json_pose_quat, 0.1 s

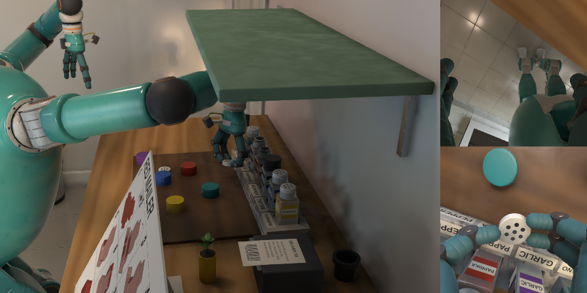R 468 -393 72, -15 -5 -99, 12 99 -7, 25, tips 0 -22 129, 12 20 131, -12 20 131. L 321 196 195, 0 1 -100, 0 -100 -1, 126, tips 0 75 145, 12 -74 147, -12 -74 147. Base. Camera -245 -1289 617, 56 73 -40, 79 -61 0
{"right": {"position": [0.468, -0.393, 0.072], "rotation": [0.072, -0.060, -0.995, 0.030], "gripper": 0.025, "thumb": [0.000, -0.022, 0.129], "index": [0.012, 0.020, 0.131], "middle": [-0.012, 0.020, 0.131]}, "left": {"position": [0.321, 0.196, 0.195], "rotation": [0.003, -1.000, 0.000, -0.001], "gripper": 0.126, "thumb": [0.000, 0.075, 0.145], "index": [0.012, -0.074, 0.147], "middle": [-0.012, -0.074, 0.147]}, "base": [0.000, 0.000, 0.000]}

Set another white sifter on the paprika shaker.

{"right": {"position": [0.485, -0.377, 0.097], "rotation": [0.116, 0.057, -0.990, 0.063], "gripper": 0.010, "thumb": [0.000, -0.011, 0.124], "index": [0.012, 0.010, 0.127], "middle": [-0.012, 0.010, 0.126]}, "left": {"position": [0.321, 0.197, 0.195]}}
